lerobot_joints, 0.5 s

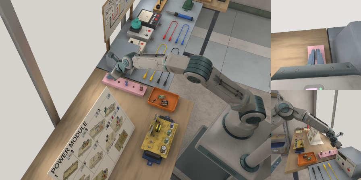R joints -35 49 -26 78 40 26 153, 755 247 46, 53 18 -83, 32 -95 0, 5. Torso joints 386. Camera 115 844 1140, 35 -46 -82, -76 -65 5
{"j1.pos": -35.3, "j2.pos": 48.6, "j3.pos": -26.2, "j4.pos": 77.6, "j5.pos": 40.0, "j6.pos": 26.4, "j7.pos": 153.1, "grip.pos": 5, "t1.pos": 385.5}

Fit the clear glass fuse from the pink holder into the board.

{"j1.pos": -32.8, "j2.pos": 36.1, "j3.pos": -18.6, "j4.pos": 85.5, "j5.pos": 38.6, "j6.pos": 30.9, "j7.pos": 137.4, "grip.pos": 0, "t1.pos": 385.5}
